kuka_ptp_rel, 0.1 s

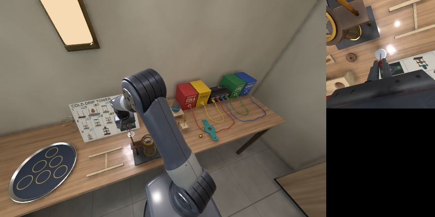R joints -26 43 82 0 54 25, 498 210 171, 0 0 -100, 0 100 0, 11. Torso joints 536. Base. Camera 18 129 803, 66 -22 -72, -31 -95 0

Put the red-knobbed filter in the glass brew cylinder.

PTP_REL {A1 0.33, A2 -3.11, A3 1.60, A4 0.00, A5 1.51, A6 -0.33}
GRIP(0.0)
